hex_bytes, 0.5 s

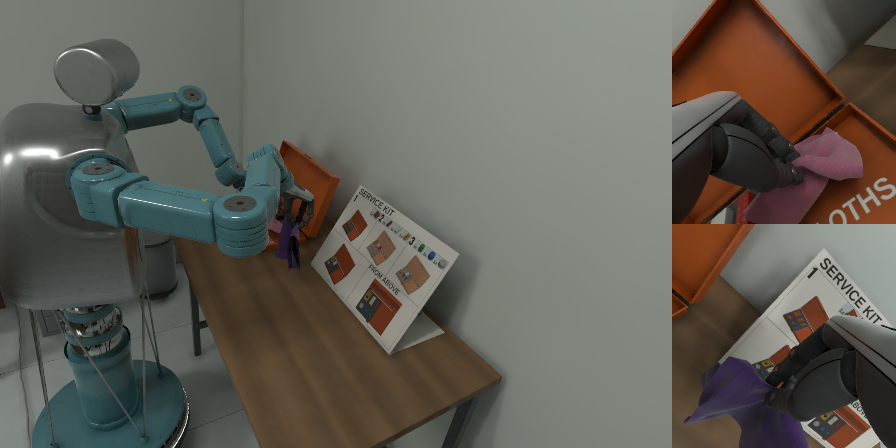R -47 529 975, 0 100 0, 86 0 51, 0, tips 15 37 124, 22 51 125, 4 51 126. L -143 647 1234, 20 97 12, -83 23 -50, 0, tips 13 -37 125, 21 -52 126, 4 -52 126. Base. Camera 730, 6 47 88, 99 -12 0

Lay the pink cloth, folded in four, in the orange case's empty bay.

800800800800800800FFF800800800800800800800800800807B6A96DA9580C7FCFFF800800800800800800800800800800800800
